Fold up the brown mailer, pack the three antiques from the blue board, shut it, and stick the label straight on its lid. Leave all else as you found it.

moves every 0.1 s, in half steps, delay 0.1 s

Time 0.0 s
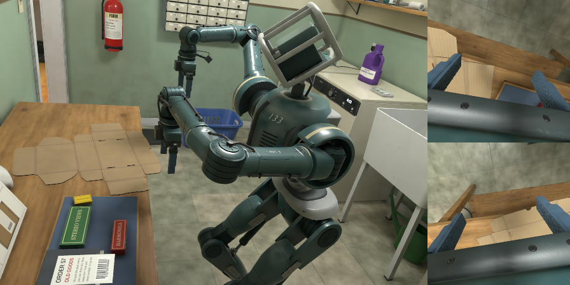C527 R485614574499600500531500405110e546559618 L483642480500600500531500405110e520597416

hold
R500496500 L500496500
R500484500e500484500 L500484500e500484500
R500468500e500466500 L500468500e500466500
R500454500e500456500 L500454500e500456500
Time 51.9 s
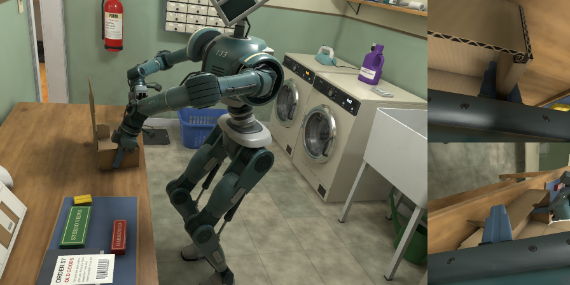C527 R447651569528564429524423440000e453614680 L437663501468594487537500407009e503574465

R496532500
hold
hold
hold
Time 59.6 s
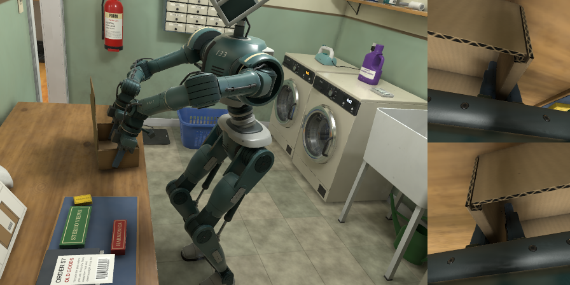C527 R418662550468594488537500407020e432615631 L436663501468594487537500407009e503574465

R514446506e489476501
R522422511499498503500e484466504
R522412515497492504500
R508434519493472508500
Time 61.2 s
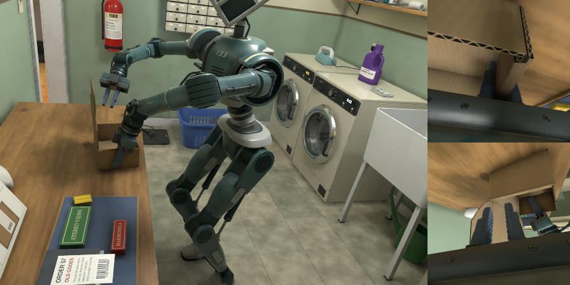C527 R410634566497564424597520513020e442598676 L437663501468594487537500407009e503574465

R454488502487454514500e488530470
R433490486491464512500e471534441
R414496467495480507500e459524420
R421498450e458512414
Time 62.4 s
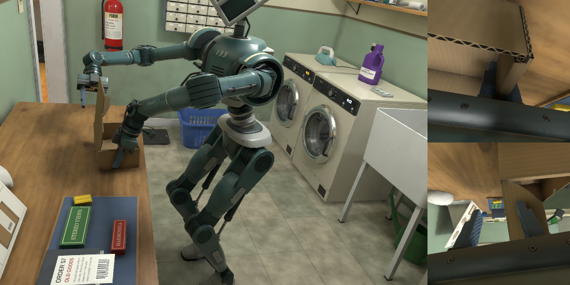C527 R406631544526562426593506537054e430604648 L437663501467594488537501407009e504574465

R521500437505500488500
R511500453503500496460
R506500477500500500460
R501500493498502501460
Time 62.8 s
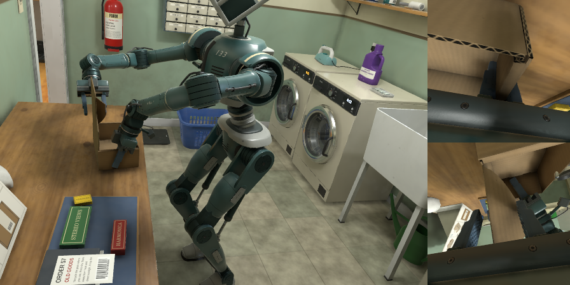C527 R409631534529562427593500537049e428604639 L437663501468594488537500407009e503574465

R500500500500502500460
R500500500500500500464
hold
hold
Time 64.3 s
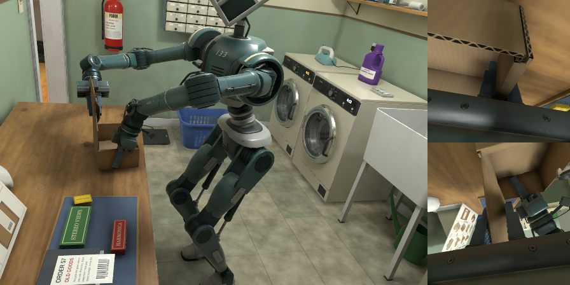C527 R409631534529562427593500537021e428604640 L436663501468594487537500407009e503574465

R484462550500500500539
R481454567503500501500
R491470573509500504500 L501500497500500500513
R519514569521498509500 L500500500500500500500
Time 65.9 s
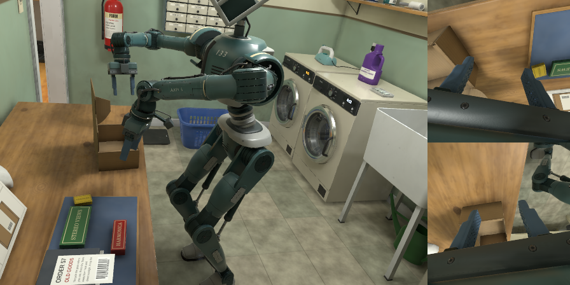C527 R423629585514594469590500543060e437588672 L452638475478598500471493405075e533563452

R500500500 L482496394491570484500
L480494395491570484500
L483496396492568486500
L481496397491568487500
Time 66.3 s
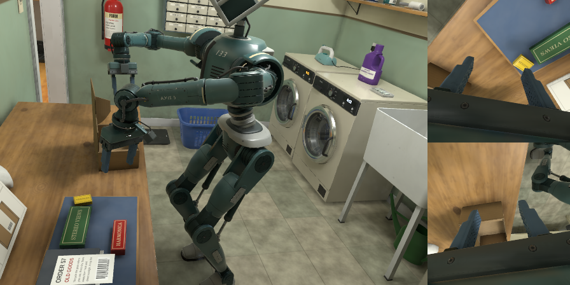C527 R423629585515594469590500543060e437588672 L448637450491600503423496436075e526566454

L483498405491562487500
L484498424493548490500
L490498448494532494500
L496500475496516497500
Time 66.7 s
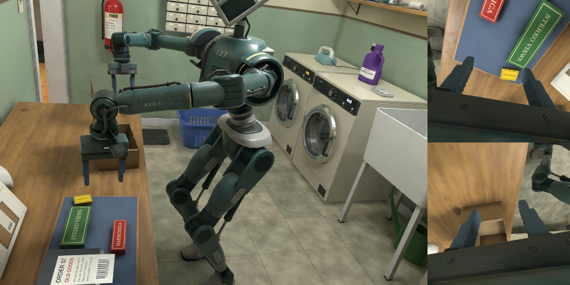C527 R423629585515594470590500543060e437588672 L445636434499600501406500465075e516570458

hold
hold
hold
hold
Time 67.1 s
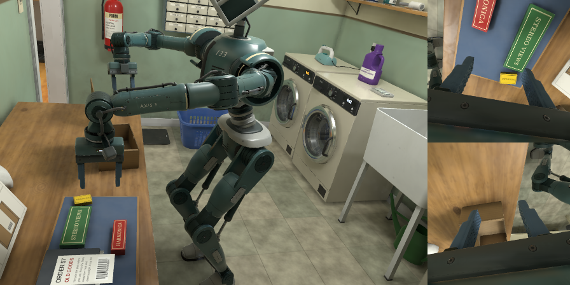C527 R423629585515594469590500543060e437588672 L445636432500600500405500470075e515570458

hold
R500502500
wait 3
B501501499
B505507495
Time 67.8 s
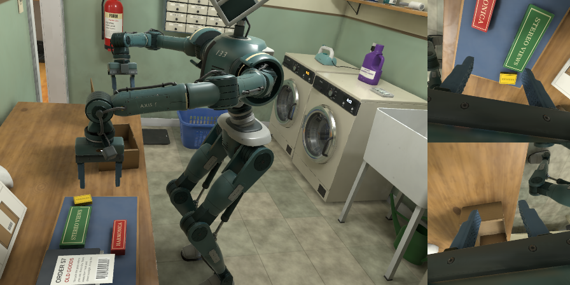C527 R423629585515594469590500543060e437588672 L445636432500600500405500470075e515570458

L500500500 B511516488
B516523483
B518526481
B517524482
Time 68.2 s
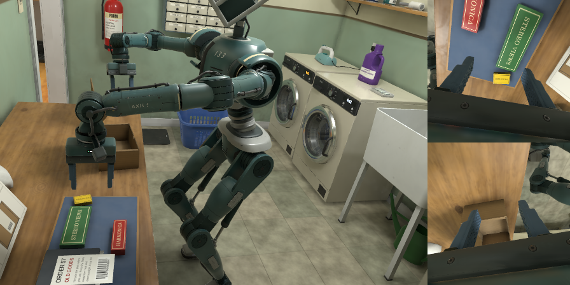C527 R422629580513594469592500540060e439588666 L438636427500600500404500473075e508570449

B513518486
B507509493
hold
hold
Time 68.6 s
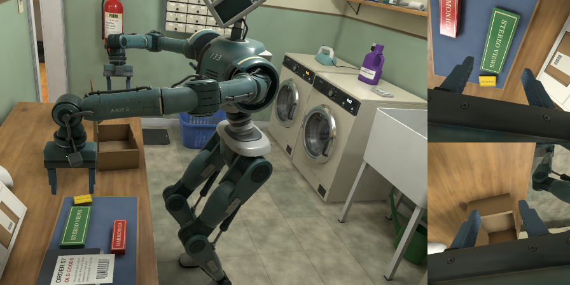C527 R420629576512594469593500536060e440588663 L431636423500600500403500476075e503570443

hold
hold
hold
hold
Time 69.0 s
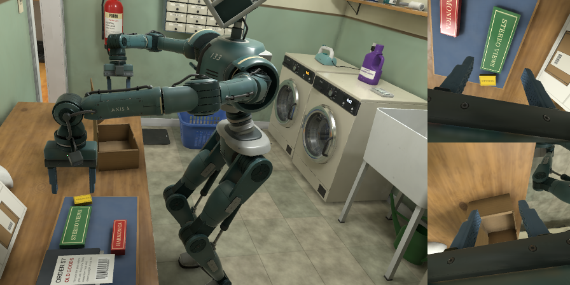C527 R420629577512594469593500537060e440588663 L432636423500600500403500476075e503570444

L502522499500504500500
L504548495500508500500
L504578495500508500500
L503592496
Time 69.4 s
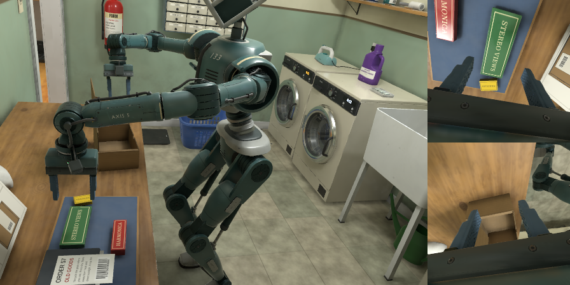C527 R420629577512594469593500536060e440588663 L432645422500600500402500480075e503575443

L502586499500502500500
L500570500e487528509
L500552500e486524508
L500538500e494522506
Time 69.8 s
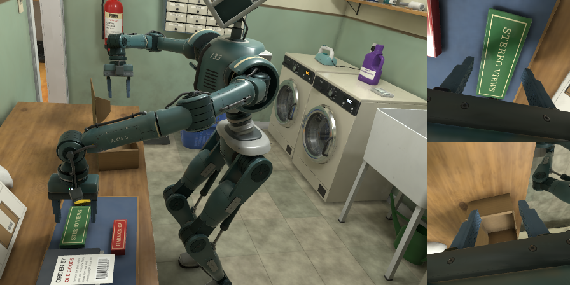C527 R420629577512594469593500536060e440588663 L432661422500600500402500481075e500583445

L500520500e495510503
Le498500501
hold
L500500500500500500477
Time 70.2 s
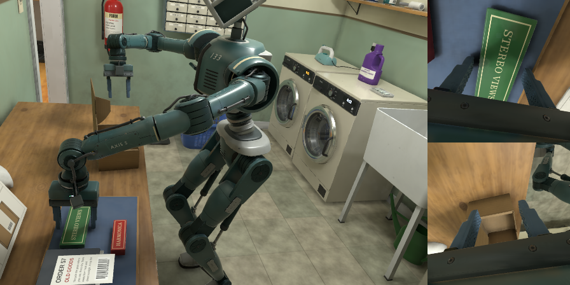C527 R420629577512594469593500536060e440588663 L432664422500600500402500481075e500584445

hold
hold
hold
hold
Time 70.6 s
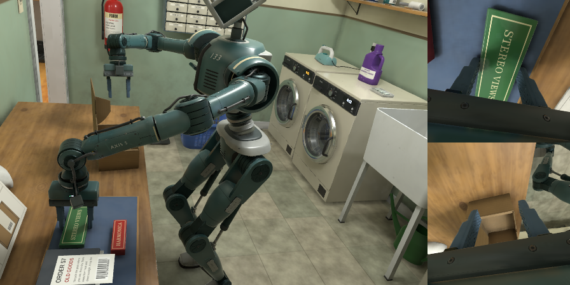C527 R420629577512594469593500536060e440588663 L432664422500600500402500481058e500584445

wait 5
L500470500
L499436503
L495404516500498500500
L494392535499496498500
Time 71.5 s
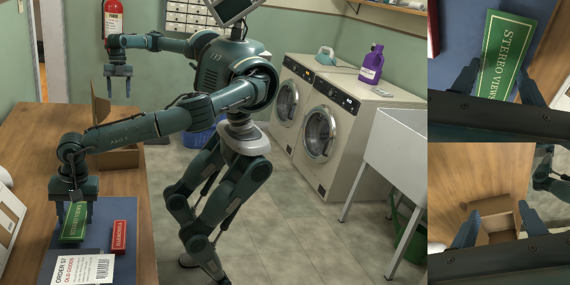C527 R420629577512594469593500537060e440588663 L432655423500600500402500481058e502578444

L507406564500494500500e529438487
L528436590500494500500e542444482
L545470605502494499500
L553492615502494499500
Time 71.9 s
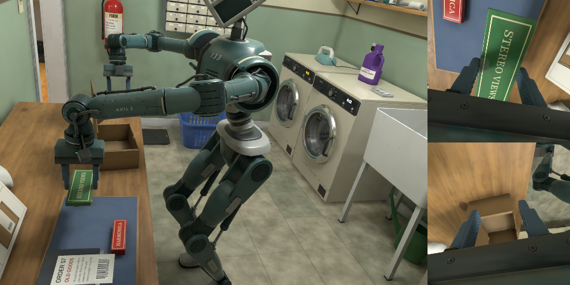C527 R420629577512594468593500537060e440588663 L435637438499600499403499477058e510567440

L557502619502494499500
L558504621502494499500e524482494
L552504622502494499500
L539504624502494499500
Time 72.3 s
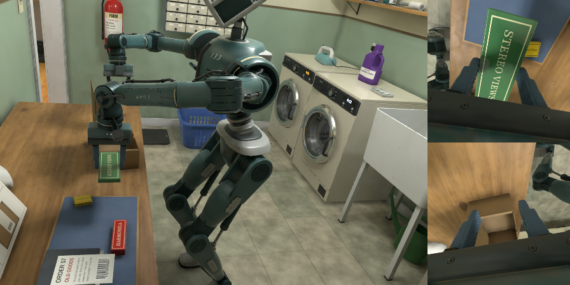C527 R420629577512594469593500537060e440588663 L447637463499600499404499473058e516563439

L514504628502496499500
L489506631502496499500e424488541
L464508628502494499500e403486561
L451506624502494499500
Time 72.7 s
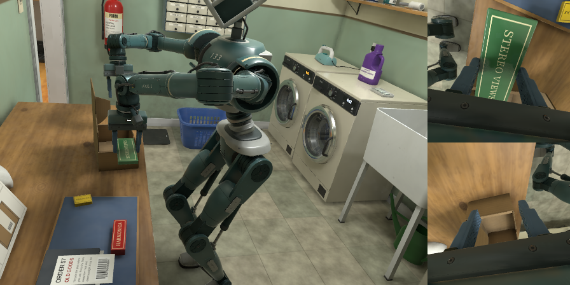C527 R420629577512594469593500536060e440588663 L449638490500600499405500469058e501561447

L445504622502494499500
L445506618501494502500
L452516605501496502500e426510583
L460530585501496502500e443516571
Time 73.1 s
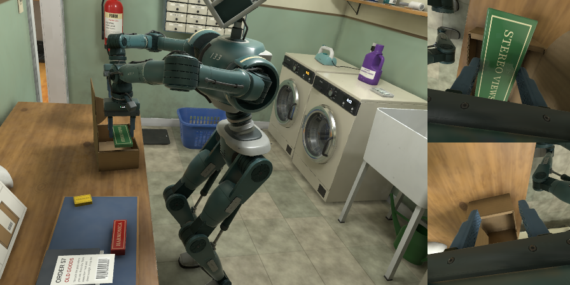C527 R420629577512594469593500536060e440588663 L437640516500600500406500465058e482562464

L475564550e458538550
L489594517e475552525
L496592502e484550513
L499572498
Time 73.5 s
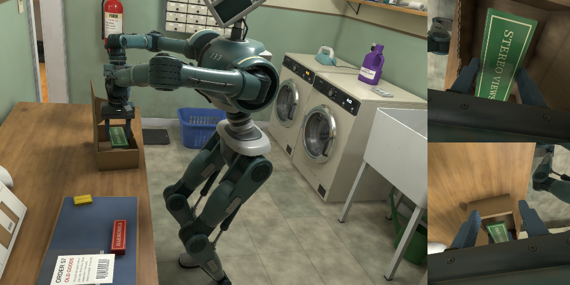C527 R420629577512594469593500537060e440588663 L433655525500600500407500463058e476571472

L501554497
L502542499
L500522500
L500508500
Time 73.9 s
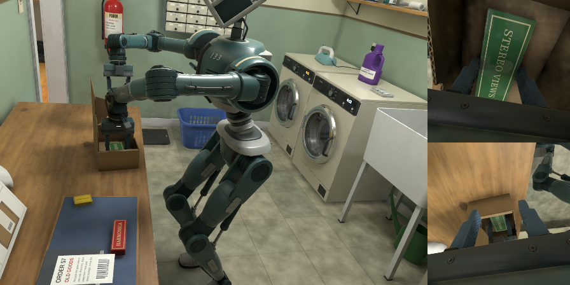C527 R420629577512594469593500537060e440588663 L433665525500600500407500463058e475576473

hold
hold
L500500500
hold
hold
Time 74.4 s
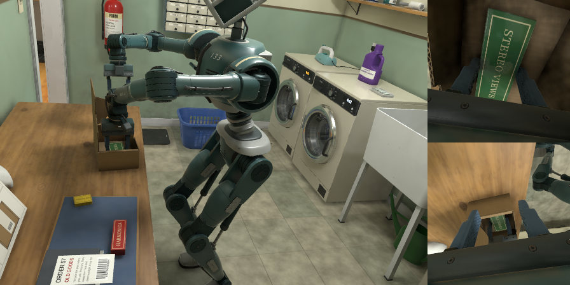C527 R420629577512594469593500536060e440588663 L433665525500600500407500464058e475576473

hold
L500500500500500500510
L500500500500500500507
hold
hold
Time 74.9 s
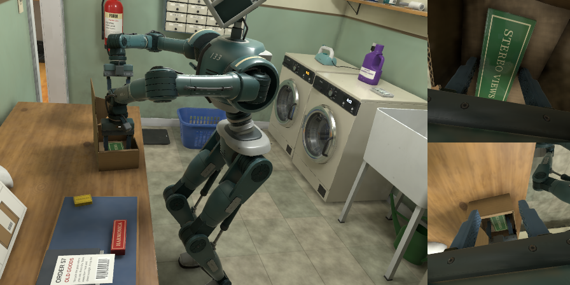C527 R420629577512594469593500536060e440588663 L433665525500600500407500464065e475576473

L500490500
L500466500
L499436498
L501404497e512446489
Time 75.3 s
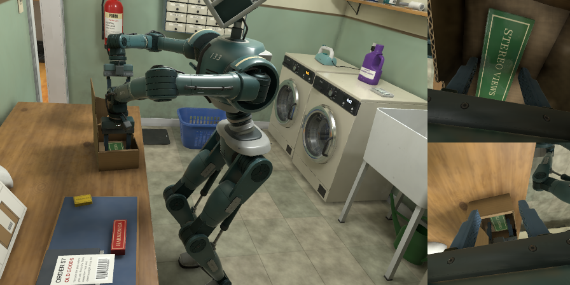C527 R420629577512594469593500536060e440588663 L433660525500600500407500464065e476573471

L508396489e523438479
L520420462500502500500e536450460
L535454429499504498500e551470439
L547478402499504498500e568484420
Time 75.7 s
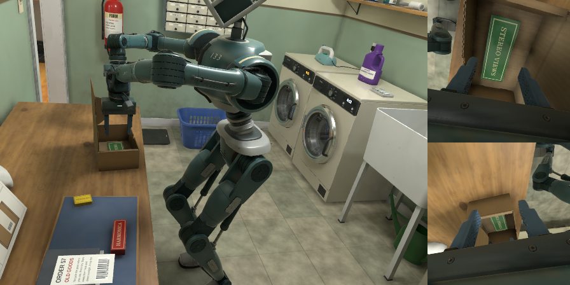C527 R420629577512594468593500536060e440588663 L436642519499600500407499464065e483562463

L555490387500506500488e583492414
L559492382500506500500e594496418
L556494379499506498500e599502426
L550496378499506498500e598506438
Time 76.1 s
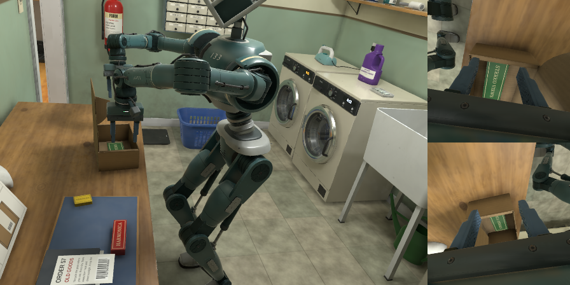C527 R420629577512594468593500537060e440588663 L449639492499600500405499469053e503561445

L541498374499506498500
L530500370499506498500
L520506369499506498500
L516508369499506498500e559518479
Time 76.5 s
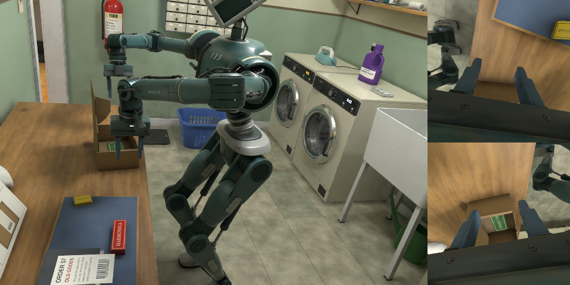C527 R420629577512594468593500536060e440588663 L455638468500600500404500473053e523565436

L513506368500506500500e551512486
L511506369498506501500e540512490
L511506369498506501500e530512493
L512506371497506499500
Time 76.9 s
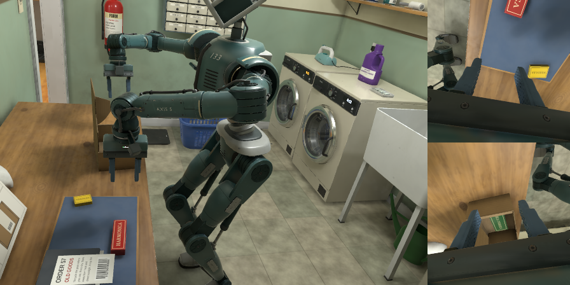C527 R420629577512594468593500536060e440588663 L458640440500600500403500477053e532568433

L512506382499506498500
L509506407500504500500
L504504439498502501500
L501500472
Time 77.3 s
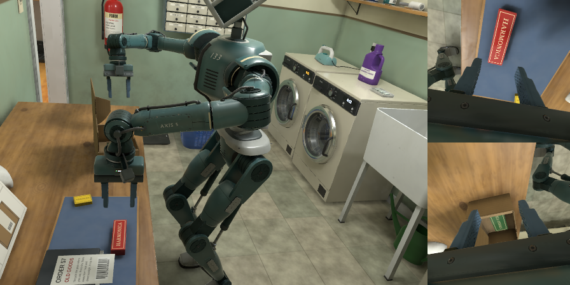C527 R420629577512594469593500536060e440588663 L461641417500600501402500480053e532571433

L499500494
hold
hold
L503528501
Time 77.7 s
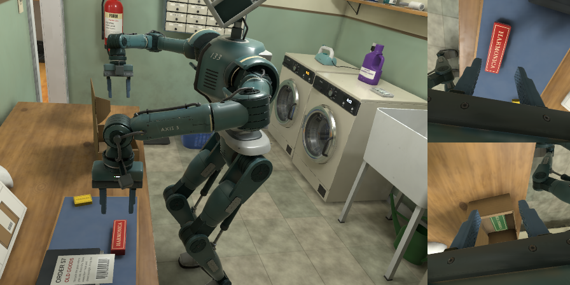C527 R420629577512594469593500536060e440588663 L461642415500600500402500480053e532571433

L505560502
L507582501e491520500
L502586499e479518502
L500572500e480524501
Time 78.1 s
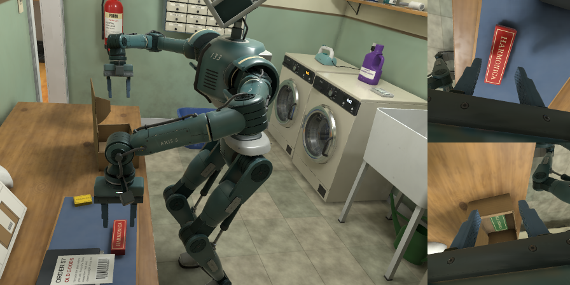C527 R420629577512594469593500536060e440588663 L462657415500600500402500480053e529575433

L498550501e488518502
L500526500
hold
hold
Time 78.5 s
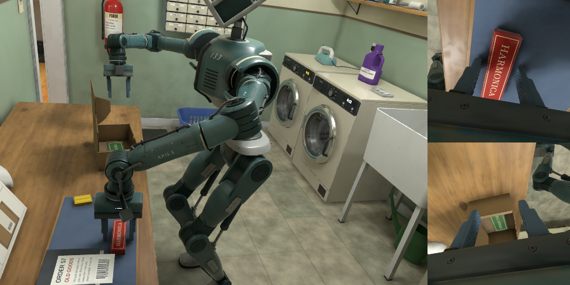C527 R420629577512594468593500537060e440588663 L462664416500600500402500480053e528577433

L500498500500500500477
hold
L500500500
hold
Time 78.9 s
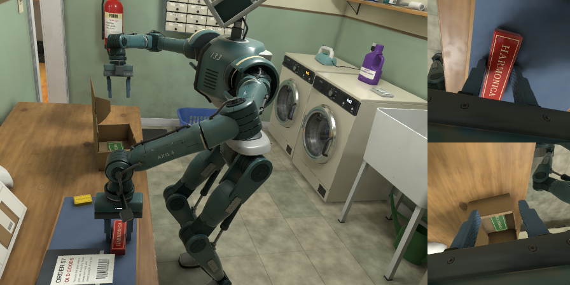C527 R420629577512594469593500536060e440588663 L462664416500600500402500480034e528577433

hold
hold
L500500500500500500495
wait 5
L500470500
L500438500
L499404503
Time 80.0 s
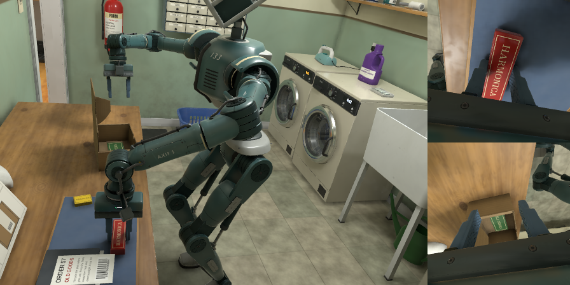C527 R420629577512594469593500536060e440588663 L462657416500600500402500480034e530575433

L497390511
L490408540500498500500e514468501
L485440574e502470504
L483470604502496499500e497478504
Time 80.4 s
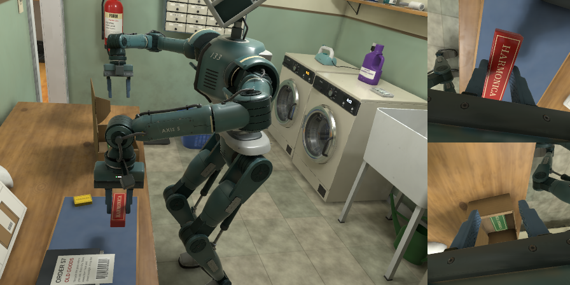C527 R420629577512594469593500536060e440588663 L460640421500600499402499480034e533569433

L486488621502494499500e488486504
L489500631500494500500e478488505
L490502633500494500500e468486508
L487502632e457484512
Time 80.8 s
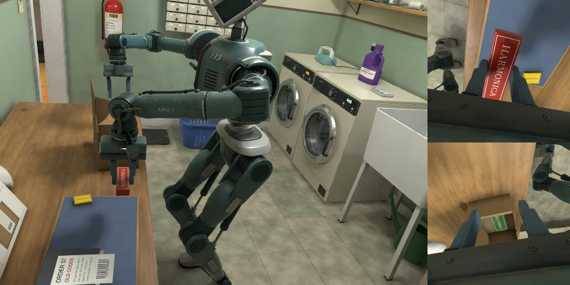C527 R420629577512594469593500536060e440588663 L457637447500600499403500476034e528566434

L485504633503496501500e443486517
L480504631503494501500e429486524
L474504630502494499500e418486533
L464504628502494499500e405486547
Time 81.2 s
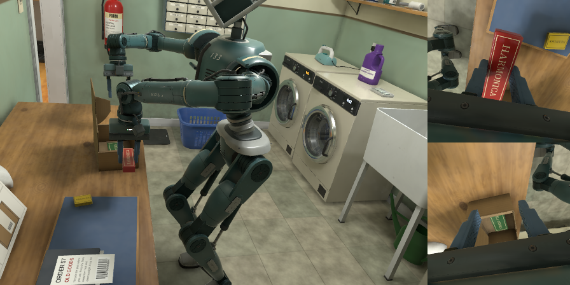C527 R420629577512594469593500536060e440588663 L454638475500600499404500472034e513562440

L454504625500494500500e400490558
L449504620501494502500e401492569
L447504621503494501500
L444502621
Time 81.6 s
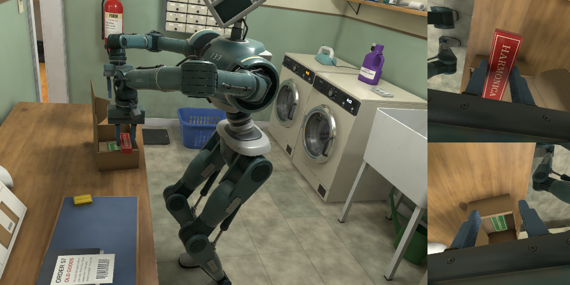C527 R420629577512594469593500536060e440588663 L444639502500600499405500468034e492561454

L445504618500496500500e418506592
L449508612501494502500e429508592
L454516600e442518586
L468548567501498502500e460534560
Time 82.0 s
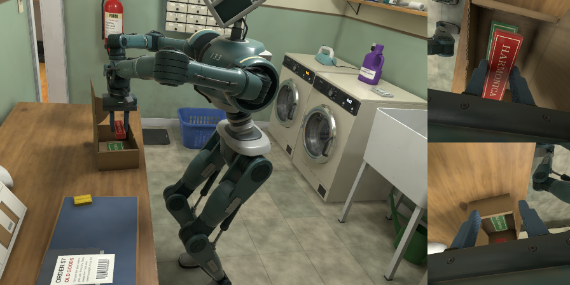C527 R420629577512594469593500536060e440588663 L433641527500600500407500464034e476563473

L483578532e475546534
L494582506e484546517
L498568496
L499552498
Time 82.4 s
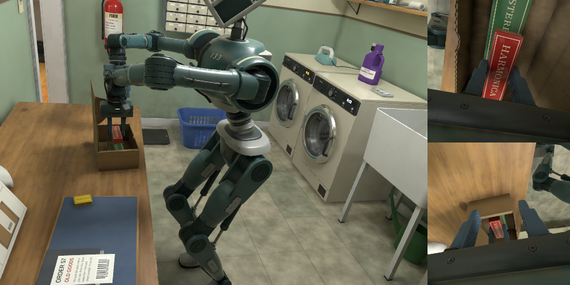C527 R420629576512594469593500537060e440588663 L429655533500600500407500464034e472573479

L499540498
L499524498
hold
hold
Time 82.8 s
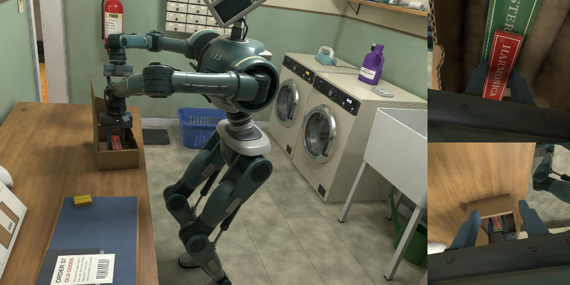C527 R420629577512594469593500536060e440588663 L429663533500600500407500464034e472576480

hold
L500500500500498500510
L500500500500498500508
hold
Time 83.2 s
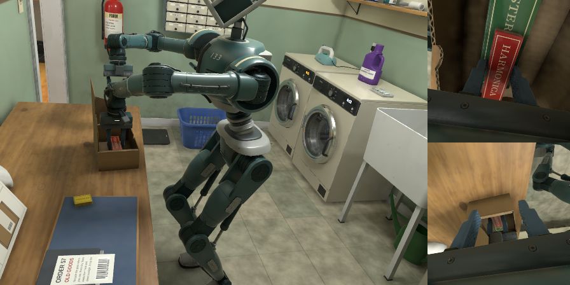C527 R420629577512594469593500536060e440588663 L429663533500600500407500463042e472576480

hold
L502484499
L502458499
L502428499e509456488
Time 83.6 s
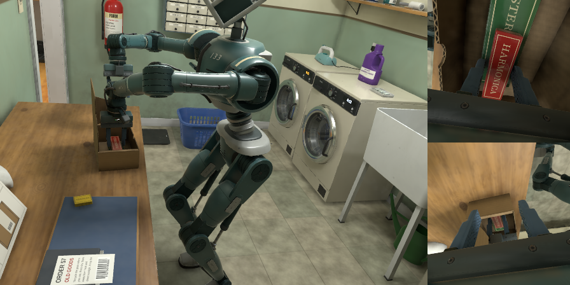C527 R420629577512594469593500536060e440588663 L429659533500600500407500463042e472574479

L502406499e512442489
L509412479499500498524e521446475
L524442448e535462447
L540472417e549476426
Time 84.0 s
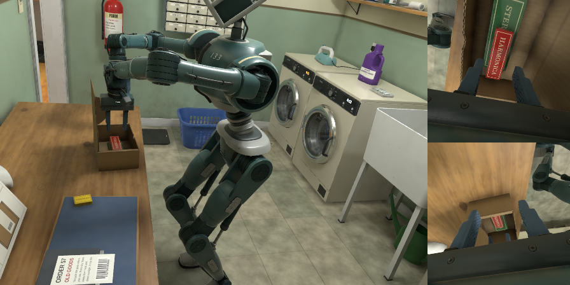C527 R420629577512594468593500536060e440588663 L432642528500600500407500463055e477564472

L549486397500498500500e565482410
L553492388e574490410
L553494388e582494415
L552494386499498498500e588496423
